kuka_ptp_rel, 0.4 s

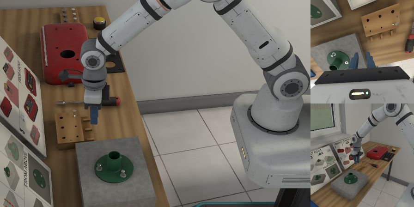R joints 0 38 97 2 45 1, 622 6 152, 0 2 -100, -4 -100 -2, 23. Torso joints 507. Base. Camera 573 1061 1065, -10 -77 -63, -100 6 7

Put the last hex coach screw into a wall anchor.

PTP_REL {A1 7.13, A2 6.26, A3 -11.27, A4 -1.11, A5 4.81, A6 -13.66}
